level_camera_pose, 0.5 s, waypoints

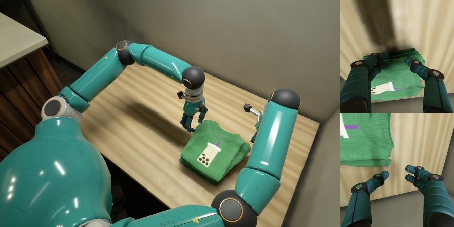R 301 622 407, 9 97 25, 57 -25 78, 36, tips 0 -27 146, 12 26 147, -12 26 146. L 88 677 487, 10 99 -5, 77 -4 64, 36, tips 0 27 145, 12 -26 147, -12 -26 147. Base. Camera 1578, -1 78 62, 100 2 0
R575656352509597525557475578036t500500500i500500500m500500500 L522669372510599495577496564036t500500500i500500500m500500500 B500500500

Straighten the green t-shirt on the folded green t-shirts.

Ri500501500 L522663373510599495577496564036
